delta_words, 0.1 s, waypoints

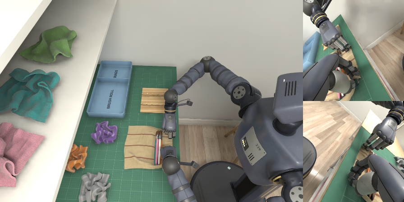R 112 1047 610, 0 100 -7, -5 -7 -100, 0, tips 16 46 119, 23 57 123, 6 57 122, -10 41 57, -22 41 52. L 99 1028 450, 0 100 3, -4 3 -100, 2, tips 15 -39 124, 24 -56 125, 6 -56 125, -10 -41 64, -21 -39 58. Base. Camera 1840, 0 78 63, 100 0 0

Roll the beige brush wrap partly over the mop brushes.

R near 3 tipaway 1t501506498i500496499m500496499r500500500l500501499 L left 1 tipaway 0 open 1t500500500i499502499m500500500r500500500l500500500 B500500500
